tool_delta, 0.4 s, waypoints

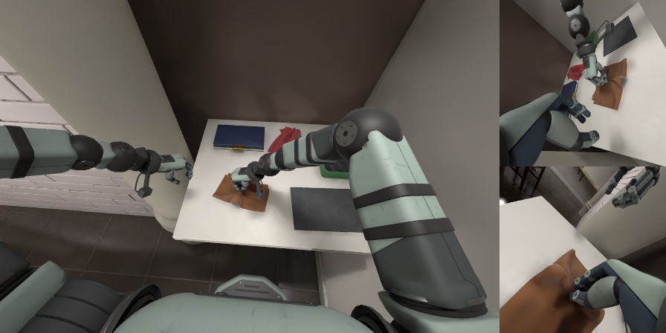R -34 635 355, 0 100 -1, -94 0 35, 0, tips 13 31 105, 21 41 105, 5 42 106, -8 36 47. L -214 517 322, 0 100 0, -77 0 -63, 24, tips 13 -21 104, 20 -58 106, 5 -58 106, -8 -33 56. Base. Head 5 54. Camera 670, 0 81 58, 100 0 0

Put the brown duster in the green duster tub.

R500500392500500500501t504534481i494486492m499484490r500499501 L500500500500500500499t500501500i500499499m500500500r500500500 B500500500
